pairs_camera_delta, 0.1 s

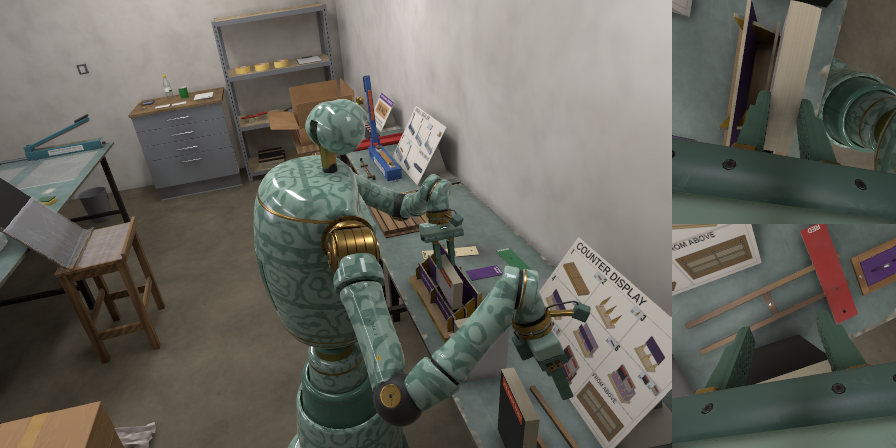R 420 295 874, 46 86 24, -7 30 -95, 60. L 310 110 1307, 17 97 16, -98 19 -9, 26. Base. Camera 933, -13 -87 -48

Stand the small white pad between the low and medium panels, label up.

L: position x=+0 y=+4 z=+2 rotation rx=-0.1 ry=+0.0 rz=+0.0 grip=-6 | base forward=+0 left=+0 turn_left=+0.0
